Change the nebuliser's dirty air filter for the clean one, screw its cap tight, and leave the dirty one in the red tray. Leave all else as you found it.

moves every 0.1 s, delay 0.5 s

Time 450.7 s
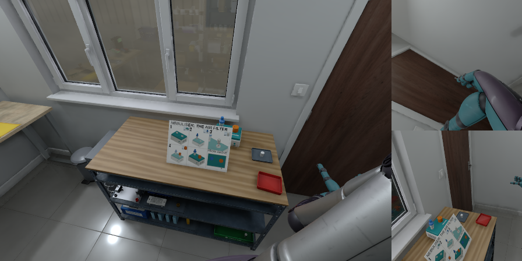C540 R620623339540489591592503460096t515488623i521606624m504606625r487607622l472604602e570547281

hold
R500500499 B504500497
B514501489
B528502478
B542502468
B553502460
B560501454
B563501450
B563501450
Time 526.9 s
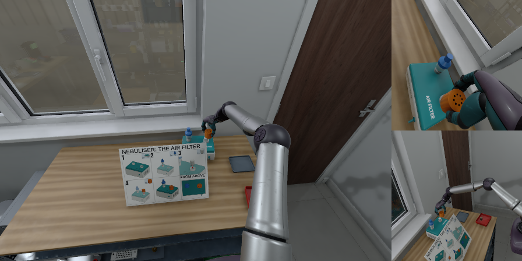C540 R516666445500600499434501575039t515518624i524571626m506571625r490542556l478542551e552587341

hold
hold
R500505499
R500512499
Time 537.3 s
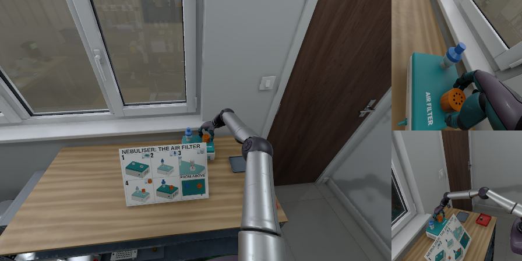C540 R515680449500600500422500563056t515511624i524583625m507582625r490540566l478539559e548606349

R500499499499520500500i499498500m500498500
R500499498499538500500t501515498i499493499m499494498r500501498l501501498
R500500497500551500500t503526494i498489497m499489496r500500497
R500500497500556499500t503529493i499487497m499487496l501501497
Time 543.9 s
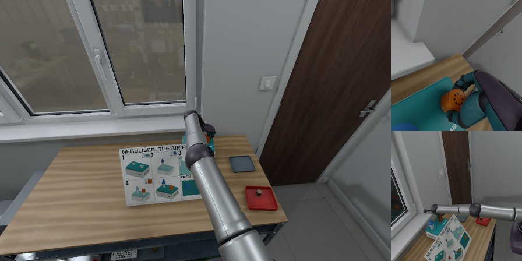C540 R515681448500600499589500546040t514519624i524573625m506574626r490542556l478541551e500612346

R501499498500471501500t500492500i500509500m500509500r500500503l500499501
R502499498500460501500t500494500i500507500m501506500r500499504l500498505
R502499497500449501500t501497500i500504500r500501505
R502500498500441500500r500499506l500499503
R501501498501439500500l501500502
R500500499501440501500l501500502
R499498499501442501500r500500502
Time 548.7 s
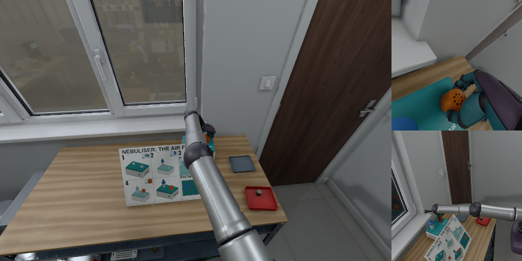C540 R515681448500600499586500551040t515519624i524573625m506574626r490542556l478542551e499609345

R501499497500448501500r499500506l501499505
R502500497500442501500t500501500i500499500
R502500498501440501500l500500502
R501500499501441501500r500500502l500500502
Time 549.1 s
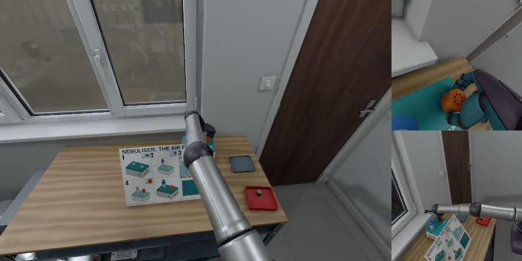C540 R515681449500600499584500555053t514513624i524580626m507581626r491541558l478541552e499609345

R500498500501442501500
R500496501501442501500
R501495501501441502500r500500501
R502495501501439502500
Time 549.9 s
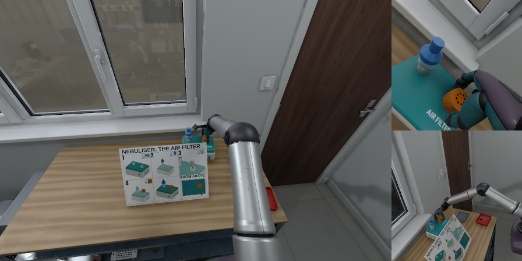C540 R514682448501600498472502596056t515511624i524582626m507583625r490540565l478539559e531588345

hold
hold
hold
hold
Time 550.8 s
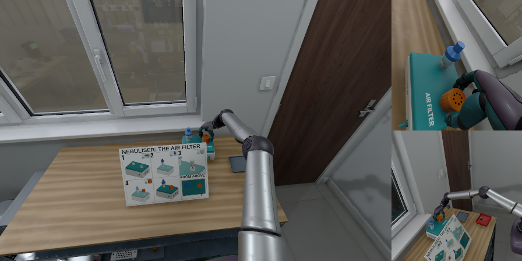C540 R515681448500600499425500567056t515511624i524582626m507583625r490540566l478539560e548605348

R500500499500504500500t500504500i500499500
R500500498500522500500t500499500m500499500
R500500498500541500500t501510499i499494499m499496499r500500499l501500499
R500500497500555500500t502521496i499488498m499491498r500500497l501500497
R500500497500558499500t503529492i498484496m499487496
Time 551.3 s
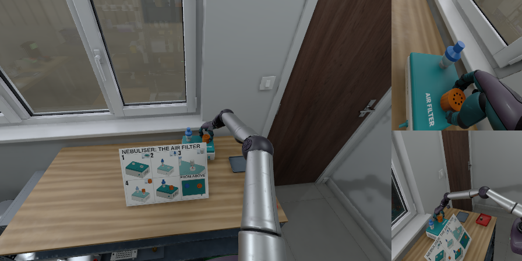C540 R515681448500600499425500567044t515517624i524576626m507576625r490540566l478539560e548605348

R501500498501558499500r500500497
R501499499501558499500t504528492i498482496m500485496r500500497l501500498
R501499499501560499500t504527493l501500498
R501498499500562499500r500500497l500500498
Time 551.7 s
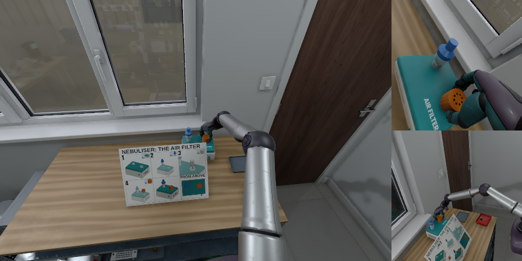C540 R515681448500600499447501585041t514518624i524575626m506574625r490540566l479539559e546598347

R500498499500561498500m500486496r500500497l500500498
R499498500501555498500
R499498500501549498500t501529492m500488496r500501497l500501498
R500498499501539499500
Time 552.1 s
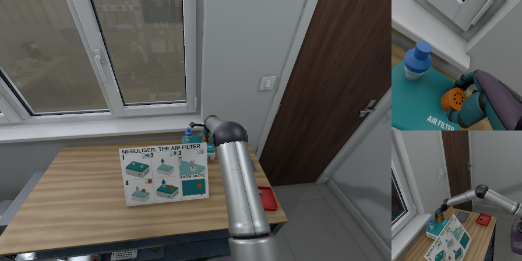C540 R515682448499600499512501599039t515520624i524574625m506574625r490540562l479539556e522586344

R500498499500525500500
R500498498500512500500i498485497r500501499l500501499
hold
Rt504527492r500501499l500501499
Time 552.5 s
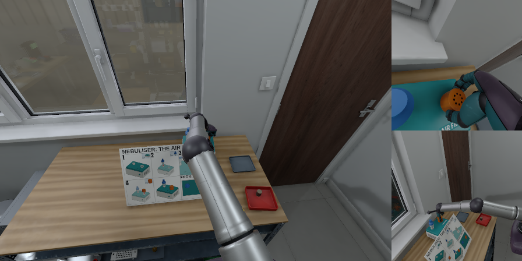C540 R516681448499600499572501569039t516519625i524573625m506573625r490540559l479540554e499599343

Rt504520495i498488497m500491497r500501499l500501499
R501498499
Rr499502499
Rt502513498i499492499m500494499r500501500
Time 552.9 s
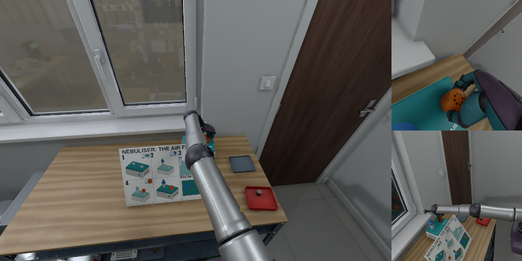C540 R515682448500600499589500546039t514519624i524573626m506573625r490541557l478541552e500612346

Rt500502500i500499500m500499500r500499500
Rt500499500i500502500m500502500
R501498499500499500500t500497500i500504500m500504500r500499500
R501499499500494500500t500493500i500508500m500508500r500500502l500499501
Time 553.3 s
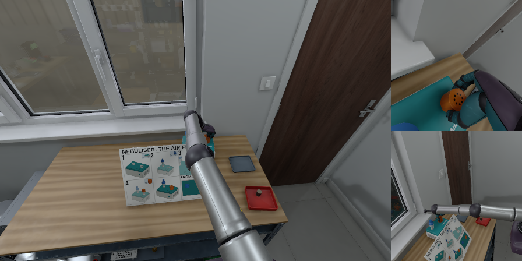C540 R515682448500600499589500546039t514519624i524573626m506574625r490542556l478542551e500612346

R502499499500481500500t501492500i500508500m500509500r500500504l500499502
R502499498500469500500t501495500i500505500m500505500r500501505l501498506
R502499497500458500500t501499500m500501500r500499506l501499503
R501500497500448501500i500499500r500500504l501498504
R502501498500441501500l501498503
R502500498501439501500r500500502
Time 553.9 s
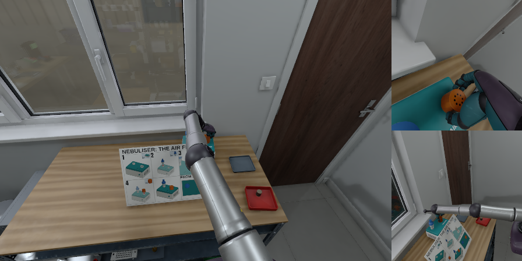C540 R515681449500600499587500549051t514514624i524580626m506580625r490541557l478542551e500612346

R501499499501441501500r500499503l500500502
R500497499501442501500r500500502
R500496500501443501500r500499501
R502495501501443502500l500500501
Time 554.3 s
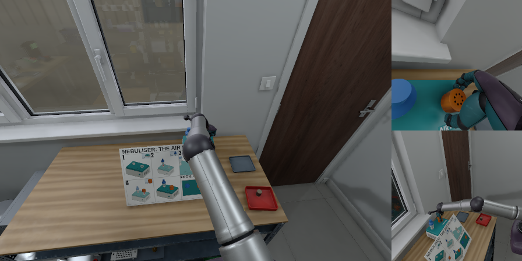C540 R515681449500600499560501580057t515511624i524583626m506583625r490541563l479540556e499597342

R503495502501443502500
R504496501501447502500
R505498499501462502500
R504500498500480502500
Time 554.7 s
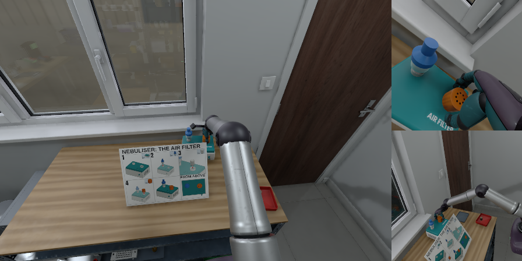C540 R514682448501600498486502599056t515511624i524582626m506583625r490541566l479539559e524587344

hold
hold
hold
hold
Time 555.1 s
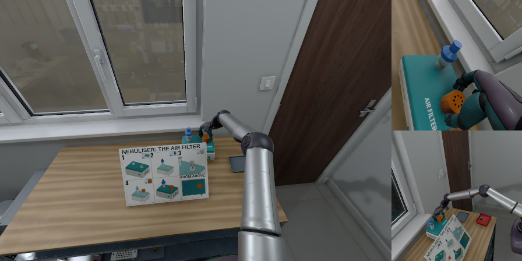C540 R514681449501600500429501571056t515511624i524582626m506583625r490540566l479539560e546600347

Rt500505500i499496500m500495500
hold
Rt500505500i500495500m500495500
Rt500504500i500495500m500495500
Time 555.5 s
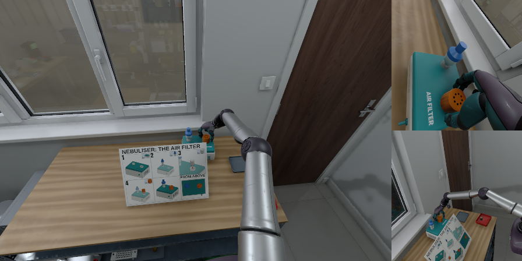C540 R515681448500600499422500563056t515511624i524582626m506583625r490540566l479539560e547607349

Rt500504500i500494500m500495500
R501499499500503500500t500504500i500494500m500495500
R500499499500516500500t500501500i500498500m500499500
R501499498500531500500t501511498i499494498m500495498r500500499l500501499
R501499497500542499500t502523495i499489497m500491497r500500497l501500497
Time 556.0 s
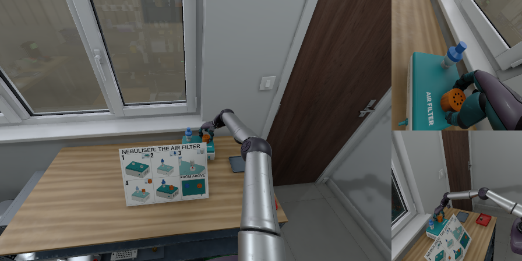C540 R515681448500600499422500563047t515516624i524578626m506577625r490540566l479539560e547607349

R501500497500547499500t503530492i498485496m499487495
R500500498500548499500t503527493r500500497l501501497
R500500498501548500500t503528492i498483496m500485495r500500497l501501497
R501500498501548500500
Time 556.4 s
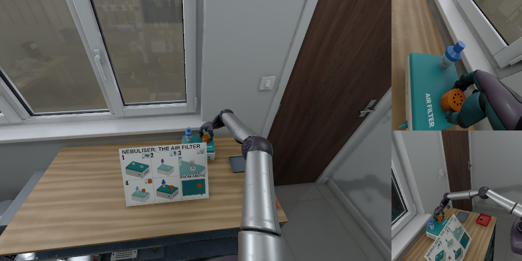C540 R515681449500600499428500570043t515517625i524574626m506574626r490540566l479539560e548605348

R501500498500548499500m500486496r500500497l500500498
R500501499500544499500r500500497l500500498
R500501499500540498500
R500501499500534499500r499501498l500501498
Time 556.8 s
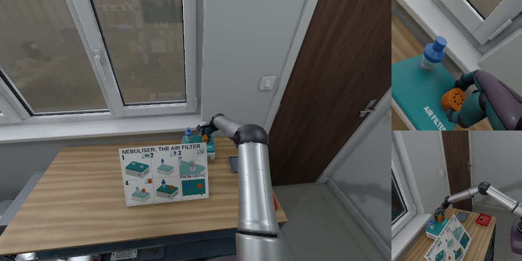C540 R515682448500600499474501597039t515520624i524574625m505574625r491540562l479539556e539590345

R500502499500530499500
R501503499500526499500
R501503498500524499500t506529492r500501499l500501499
R501503498499521499500
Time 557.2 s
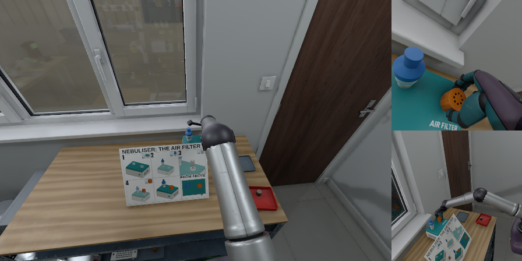C540 R515682448499600499527501596039t515520624i525574625m506573625r491540559l479540553e513587343

R501503498499517499500
R501503498499511500500t508529492i497485497r500501499
Rt511529492
hold
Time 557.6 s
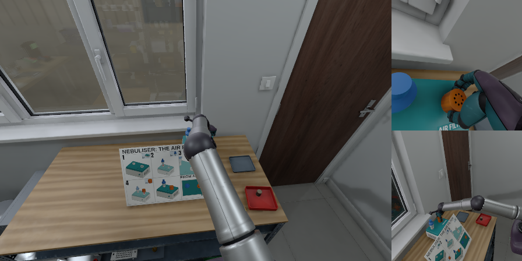C540 R515682449499600500555500583039t512519624i525573625m506573625r490541557l479541552e500595342

Rt513529492m499485495r500501499
hold
Rt515530492
R501502498t508515497i498493498m499492498
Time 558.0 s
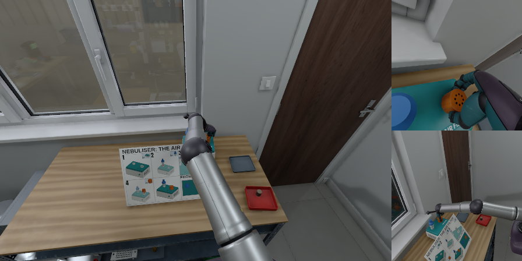C540 R515682449500600500571500570039t509519624i525572625m507574625r490542556l478542551e498601343

R501500499499501499500t499500500i500500501m500500501
R500498499499500499500t500498500i500502500m500502500
R500497499t500497500i500504500m500504500
R500490499500501500500t502491500i500511499m500511499r500498502l500499501
R500478499500502500500t505484500i499516500m500515500r500499504l501497503
R500463497500504500500t505488500i499513500m500511500r500497505l500498505
R500448495500506500500t504495500i499506500r500499506l500499503
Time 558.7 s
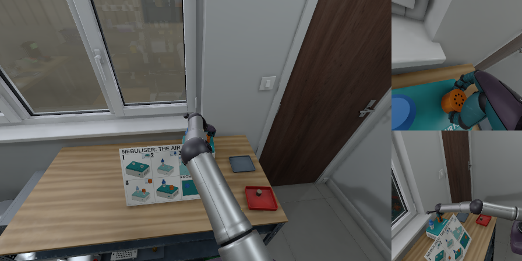C540 R515682449500600500572500570040t509518624i525572625m507574625r490543556l478542551e498602343

R502442485500508500500l500500502
R504443470500508500500r500501503l500501503
R505453459500508500500r500501503
R505465455500506500500r500500502
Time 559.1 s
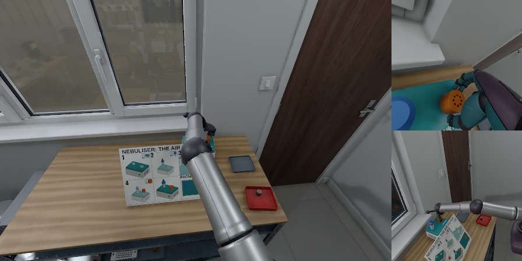C540 R515679449500600499573500569060t511509624i525583625m507584625r490541557l478540552e497601343

R505476461500505500500r500500502l500500501
R504484469l501499502
R504490479499503500500
hold
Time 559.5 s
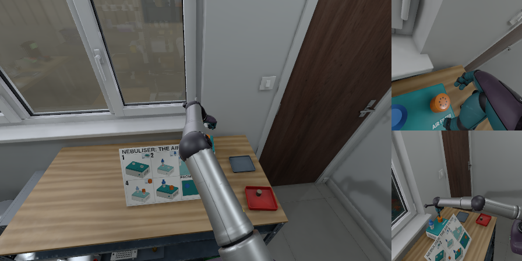C540 R515662445500600500578500563070t515504624i524589625m507589625r490540563l478539556e496590338

hold
hold
hold
hold
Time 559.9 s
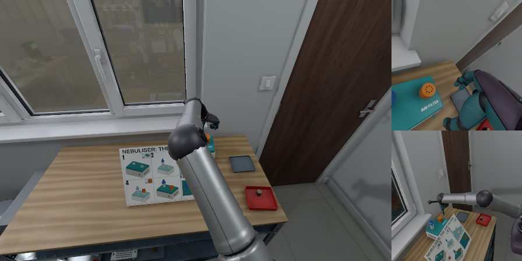C540 R516652432500600500581500558070t515504624i524589625m507589625r490540566l478540559e491576328

hold
R502499499
hold
hold
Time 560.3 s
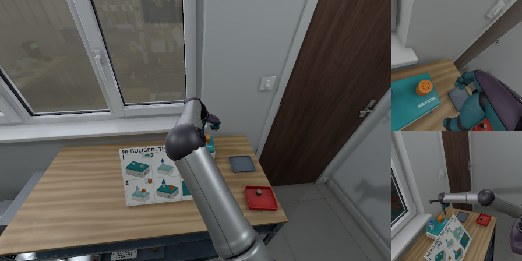C540 R516650429500600500582500557070t515504624i524589625m507589625r490541566l479539560e491574326

hold
hold
hold
hold
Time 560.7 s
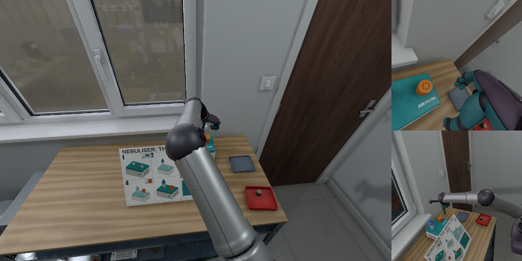C540 R516650429500600499582500557070t515504624i524589625m507589625r490541566l479539560e491574326

hold
hold
hold
hold
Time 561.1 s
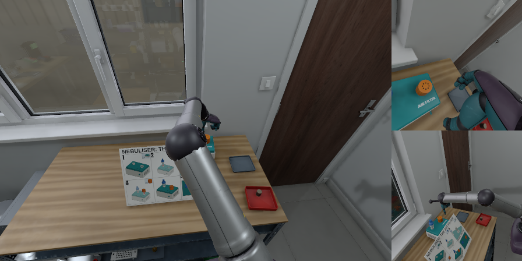C540 R517650429500600499582500557070t515504624i524589625m507589625r490541566l479539560e491574326

done
